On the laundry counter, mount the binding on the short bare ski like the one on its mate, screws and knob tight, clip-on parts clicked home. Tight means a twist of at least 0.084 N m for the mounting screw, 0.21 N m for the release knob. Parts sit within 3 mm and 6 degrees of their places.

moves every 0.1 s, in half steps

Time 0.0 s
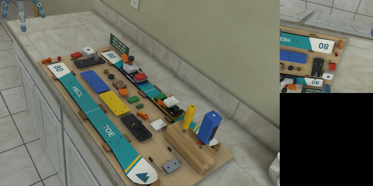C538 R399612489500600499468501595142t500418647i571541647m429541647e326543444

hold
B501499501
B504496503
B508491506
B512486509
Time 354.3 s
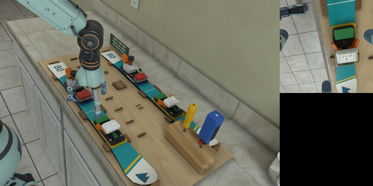C538 R475645419501600500600499495137t500424648i566538648m434538647e401542411

R456420467t500490499
R452450466t500495499
R461478472t500497499
R479494484
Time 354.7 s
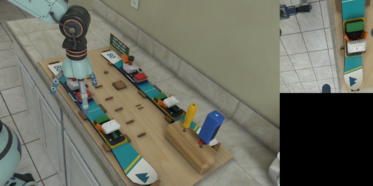C538 R465636412501600500600499495142t500418647i571541647m429541647e386540409

hold
hold
hold
hold
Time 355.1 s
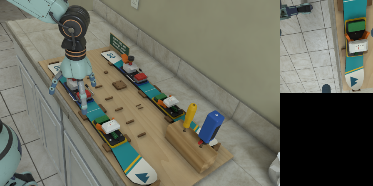C538 R465636412500600500600500495142t500418647i571541647m429541647e386540409

hold
hold
hold
hold
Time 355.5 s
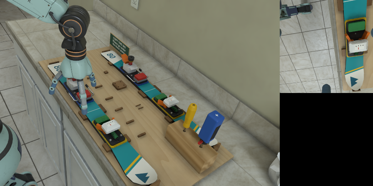C538 R465636412500600500600500495142t500418647i571541647m429541647e386540409

hold
hold
hold
hold
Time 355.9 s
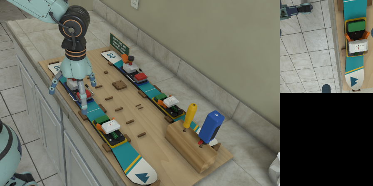C538 R465636412500600500600500495142t500418647i571541647m429541647e386540409

done
